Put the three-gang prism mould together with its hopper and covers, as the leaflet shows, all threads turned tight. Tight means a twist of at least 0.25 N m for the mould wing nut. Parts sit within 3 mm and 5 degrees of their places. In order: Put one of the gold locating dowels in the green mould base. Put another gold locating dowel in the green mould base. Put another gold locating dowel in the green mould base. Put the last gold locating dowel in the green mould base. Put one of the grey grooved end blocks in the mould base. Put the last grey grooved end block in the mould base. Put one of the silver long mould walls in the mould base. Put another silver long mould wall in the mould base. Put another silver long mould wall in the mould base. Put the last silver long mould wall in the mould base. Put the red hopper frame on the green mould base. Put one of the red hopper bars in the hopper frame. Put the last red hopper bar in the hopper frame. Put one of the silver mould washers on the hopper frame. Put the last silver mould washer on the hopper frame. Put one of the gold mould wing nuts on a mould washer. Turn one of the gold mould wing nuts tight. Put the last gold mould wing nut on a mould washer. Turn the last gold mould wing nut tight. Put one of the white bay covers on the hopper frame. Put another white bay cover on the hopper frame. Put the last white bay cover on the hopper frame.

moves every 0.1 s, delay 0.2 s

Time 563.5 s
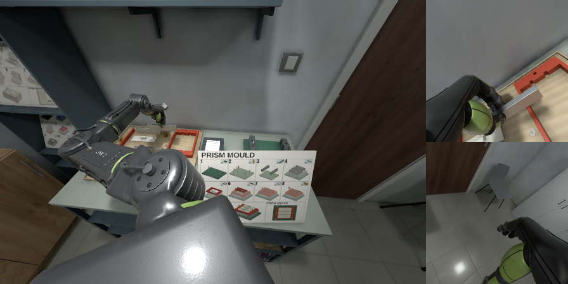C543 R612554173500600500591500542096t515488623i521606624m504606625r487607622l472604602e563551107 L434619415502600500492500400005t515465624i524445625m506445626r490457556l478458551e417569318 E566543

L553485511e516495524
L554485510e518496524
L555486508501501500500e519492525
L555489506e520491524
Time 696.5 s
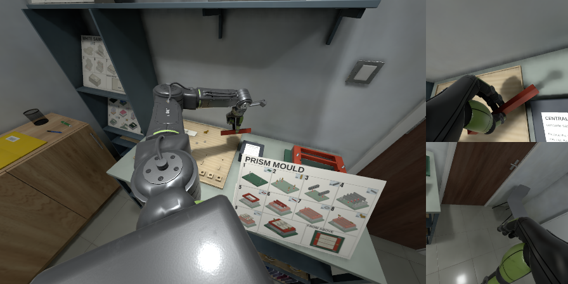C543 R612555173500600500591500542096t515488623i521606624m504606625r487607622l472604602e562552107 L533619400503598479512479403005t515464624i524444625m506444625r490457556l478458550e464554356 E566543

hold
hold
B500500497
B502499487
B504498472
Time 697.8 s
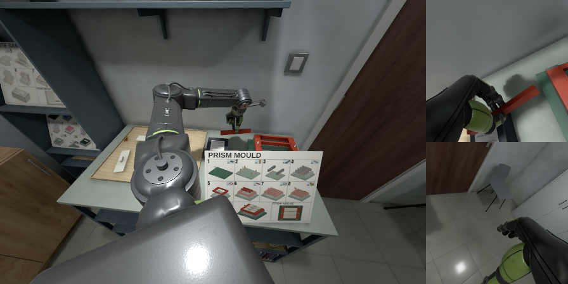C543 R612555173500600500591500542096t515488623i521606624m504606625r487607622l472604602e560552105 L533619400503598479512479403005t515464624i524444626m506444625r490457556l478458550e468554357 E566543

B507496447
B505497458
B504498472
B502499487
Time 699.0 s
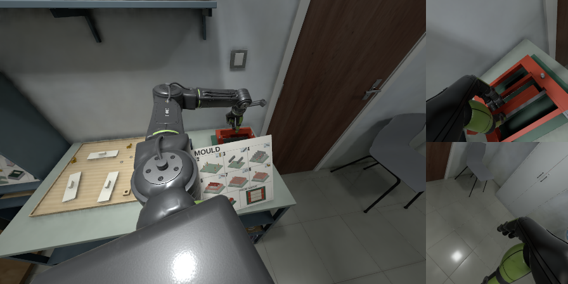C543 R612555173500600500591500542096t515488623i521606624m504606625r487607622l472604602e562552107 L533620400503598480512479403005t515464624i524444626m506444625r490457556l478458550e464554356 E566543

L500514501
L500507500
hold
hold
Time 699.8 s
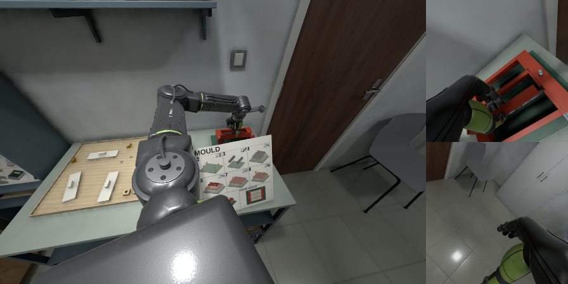C543 R612555173500600500591500542096t515488623i521606624m504606625r487607622l472604602e562552107 L535628401500598478513479403005t515464624i524444626m506444625r490457556l478458550e469555357 E566543

L502505500
L499502500500498500500
L498501501501497499500
L499502501501498497500
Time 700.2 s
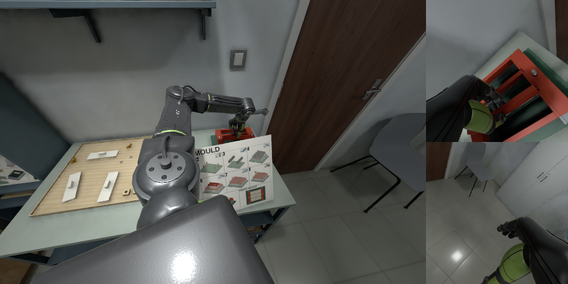C543 R611555173500600500591500542096t515488623i521606624m504606625r487607622l472604602e562552107 L536630401498597478514478403005t515464624i524444626m506444625r490457556l478458550e472556357 E566543

L500503500501500496500
L500502500500501497500t500487495i498507497m500508495
L500501501501503499500
L500501500504503500500
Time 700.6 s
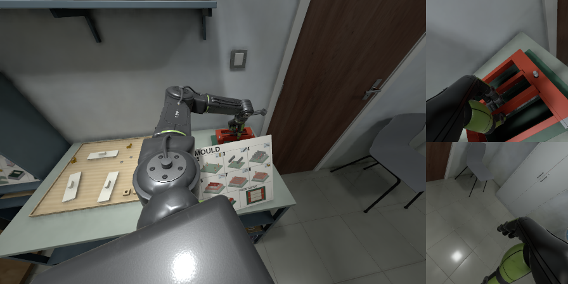C543 R612555173500600500591500542096t515488623i521606624m504606625r487607622l472604602e562552107 L536632402502598479514478403005t515464624i524444626m506444625r490457556l478458550e472556357 E566543

L499500498508501500500
L499500496512500500500
L499501495514499500500
L499501496509499500500
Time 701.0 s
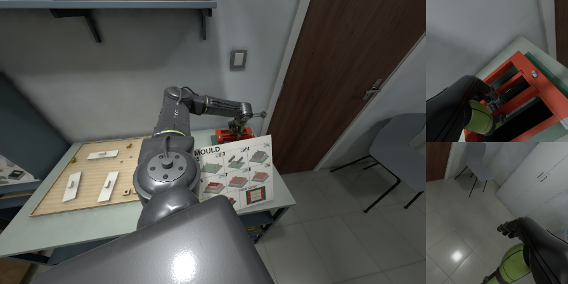C543 R612555173500600500591500542096t515488623i521606624m504606625r487607622l472604602e562552107 L536633402501599490512490401005t515465624i523445625m506445624r490457556l478458550e470557357 E566543

hold
hold
L500503498502500500500
L500507498504500500500
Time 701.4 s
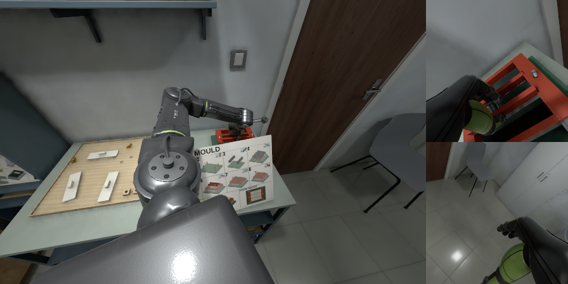C543 R612555173500600500591500542096t515488623i521606624m504606625r487607622l472604602e562552107 L536634401501600498513497401005t515465624i523444625m506445624r490457556l478458550e469557357 E566543

L499508498502500500500
L499507499499500500500
hold
hold
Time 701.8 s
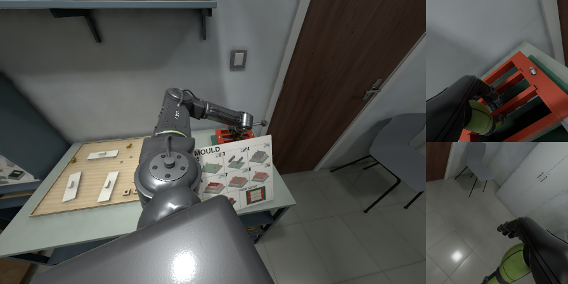C543 R612555173500600500591500542096t515488623i521606624m504606625r487607622l472604602e562552107 L536637401501600500513500401005t515465624i524444625m506445624r490457556l478458550e471558357 E566543

hold
L499499499t500493498i499503499m500503499
Lt500501500i500501500m500501500
Lt500502500i500498500m500498500
Lt500504500i500496500m500496500
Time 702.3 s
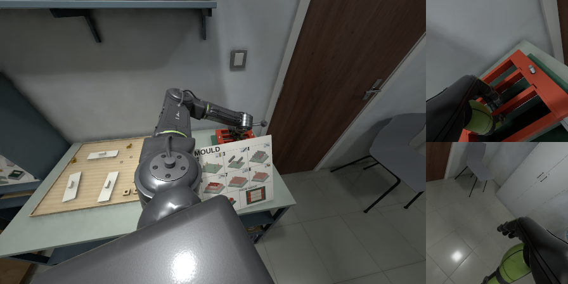C543 R612555173500600500591500542096t515488623i521606624m504606625r487607622l472604602e562552107 L536638401501600500513500401006t515465624i523444625m506444624r490457556l478458550e471558357 E566543

Lt500506500i500491500m500493500r500501502l500501501
Lt500505500m500493500r500503503l501502505
Li500496500m500495501r500502506l500501504
Li500499500r500501504l501502504
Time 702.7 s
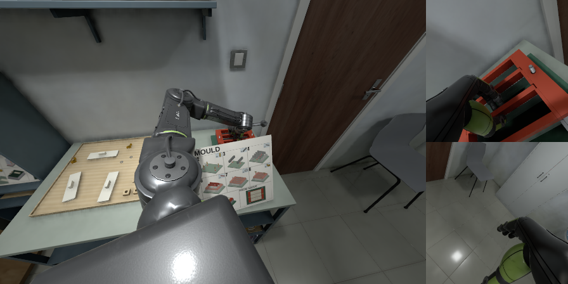C543 R612555173500600500591500542096t515488623i521606624m504606625r487607622l472604602e562552107 L536638401501600500513499401020t515471624i524436626m506437624r490459557l478459552e471558357 E566543

L500495500l500501504
L500488500r500500502l501501504
L500482499r500500502l500500503
L499480499r500500502
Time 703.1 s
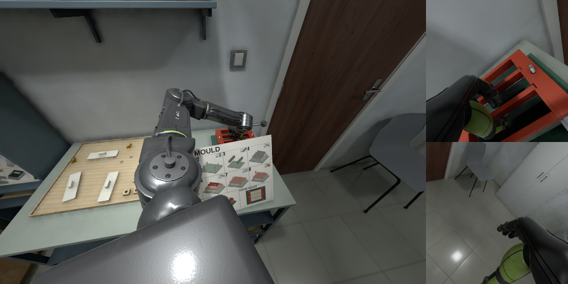C543 R612555173500600500591500542096t515488623i521606624m504606625r487607622l472604602e562552107 L536636401501600500513499401022t515472624i524435625m506435625r490460562l479461558e470558357 E566543

L499485500r500500502
L499493499r500500502
Lr500500502
L500499500
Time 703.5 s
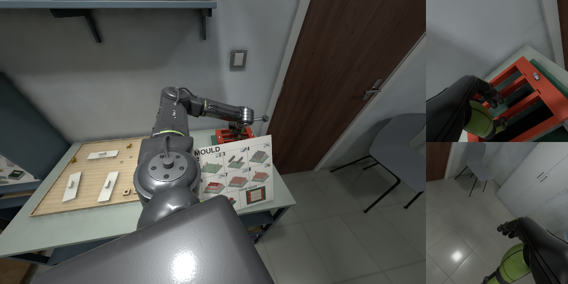C543 R612555173500600500591500542096t515488623i521606624m504606625r487607622l472604602e562552107 L536630401501600500513500401023t515472624i524435625m506435625r490460565l478461559e468557357 E566543

hold
Lt500501501i500498501
Lt500509502i499488502m499508494
Lt500523502i497474502m499519477
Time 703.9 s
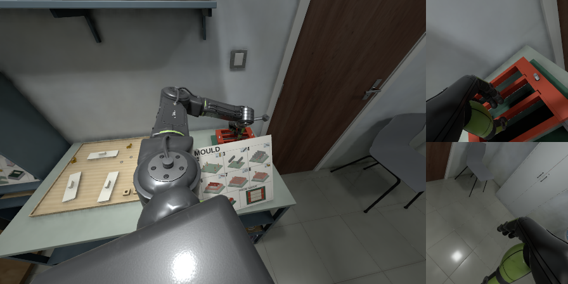C543 R612555173500600500591500542096t515488623i521606624m504606625r487607622l472604602e562552107 L536630401501600500513500401024t515473625i524433626m506435625r490460566l478461559e468557357 E566543

Lt500533499i495467498m500520461
Lt501530497i495474496m501511464
Li495486496m501501477
Lt500507498i496495498m500500489
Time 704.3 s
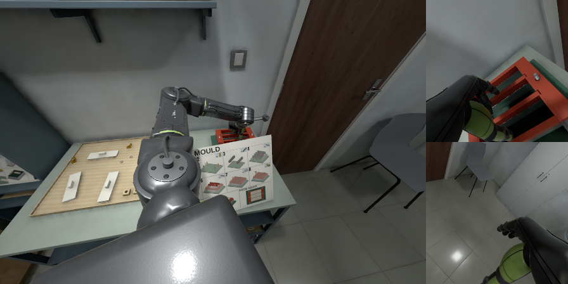C543 R612555173500600500591500542096t515488623i521606624m504606625r487607622l472604602e562552107 L536630401501600500513500401067t515508624i518397625m506457583r490460566l478461559e468557357 E566543

Lm500501494
Lm500501497
hold
hold
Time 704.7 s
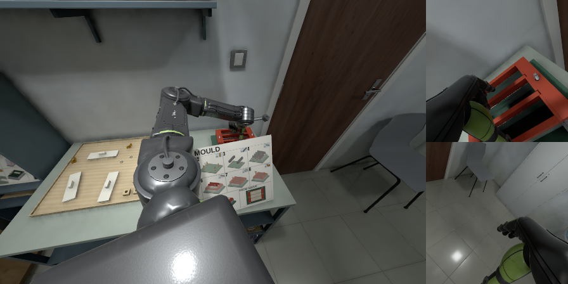C543 R612555173500600500591500542096t515488623i521606624m504606625r487607622l472604602e562552107 L536630401501600500513500401070t515512623i515397624m506457575r490460566l478461559e468557357 E566543

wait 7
L489493502500497500500t500496501i500502501
L476487506500493500500t500485501i500512501
L464481509500490500500t500485500i500512501
L456478510500488500500t500488496i500511495
L451476511500486500500t500491490i500510488
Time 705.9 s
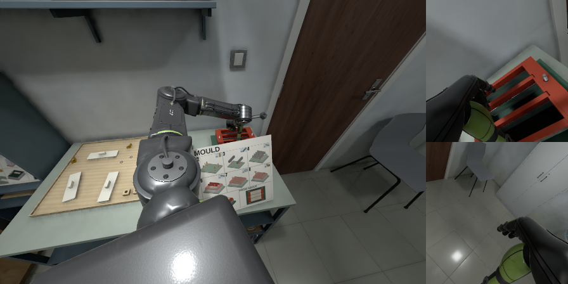C543 R611555173500600500591500542096t515488623i521606624m504606625r487607622l472604602e562552107 L529626403501600500519500402056t515502625i515406626m506457575r490460566l478461559e461555355 E566543

L451477511500486500500t501489484i501511483
L451478510500486500500t501490486i501510487
L450480509500485501500t501488492i501510494e473500487
Re501501501 L448481508500485501500t500490497i501510499e475503486
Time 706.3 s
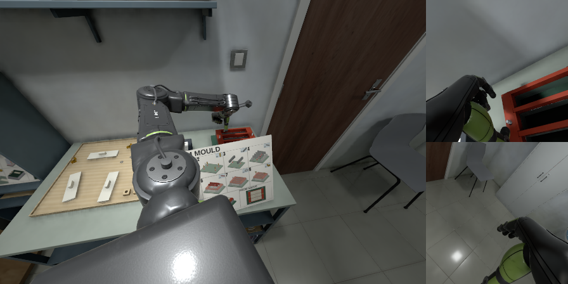C543 R612555173500600500591500542096t515488623i521606624m504606625r487607622l472604602e562552107 L509617408502600500539499408033t516487611i516421611m506457575r490460566l478461559e448553350 E566543

L448482507500485500500t500496499i501505500e476502485
L448484506500485500500i500503500e478500485
L447486504500484501500t500501500e480500486
L447489502500484501500t500499500e482502486
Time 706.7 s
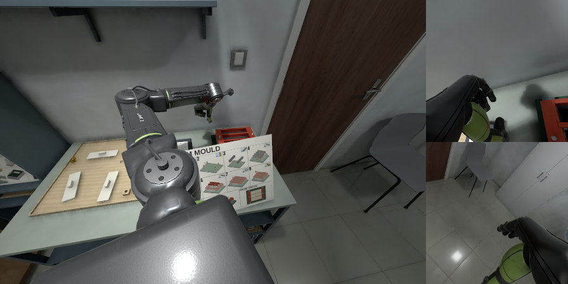C543 R612555173500600500591500542096t515488623i521606624m504606625r487607622l472604602e563552107 L483608412502600500561499421018t517477606i517431608m506457575r490460566l478461559e438554344 E566543

L447491501500484501500e482501486
L446494498500483501500t500498500i500504499m500500499r500500499e483500485
L446498495500483501500t501497500i500501500m500499500r499500500e484502485
L447502493500483500500i501503499m500500499
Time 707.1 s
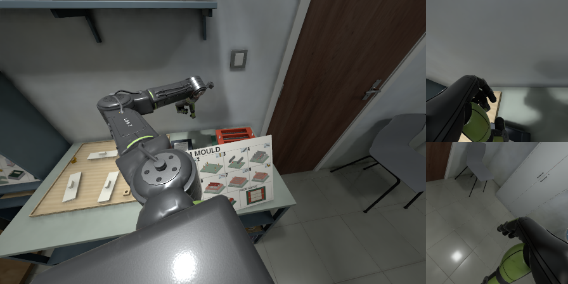C543 R612555173500600500591500542096t515488623i521606624m504606625r487607622l472604602e563552107 L462604412501600500577500436017t516476606i517432608m506457574r490460566l478461559e430554337 E566543

L448506491500484500500i500499500m500500501r500500501
L450511487500484501500
L451516483500484501500
L455520481501485501500e486508481
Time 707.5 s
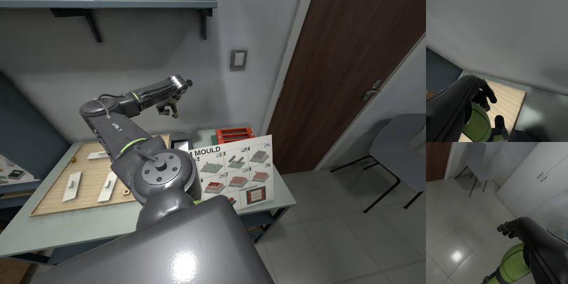C543 R612555173500600500591500542096t515488623i521606624m504606625r487607622l472604602e563552107 L435608408501600500592499461013t517473606i518433607m506457574r490460566l478461559e423555330 E566543

L458524478500486501500e487508482
L460527477500487500500e488508482
L460527476500487500500
L461527476500487500500
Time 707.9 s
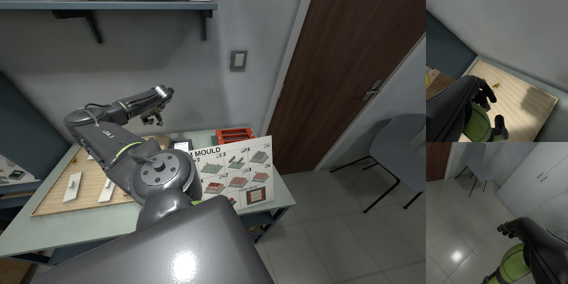C543 R612555173500600500591500542096t515488623i521606624m504606625r487607622l472604602e563552107 L418617400500600500598500479014t517473606i517433608m506457575r490460566l478461559e417558322 E566543

L462528476500487501500
L461528476500487501500
L462528477500487501500
L466530479500489500500
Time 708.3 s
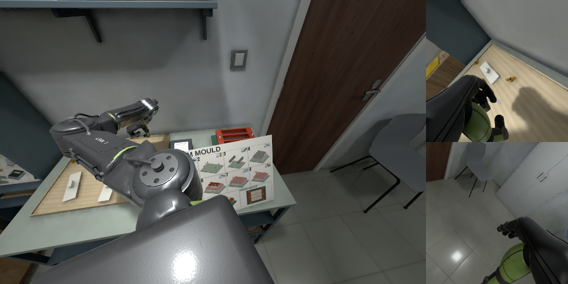C543 R612555173500600500591500542096t515488623i521606624m504606625r487607622l472604602e563552107 L401630389500600500600500500014t517473606i517433608m506457575r490460566l478461559e414562315 E566543

L472531482500491500500
L484527489500494500500
L494521496
L500511500
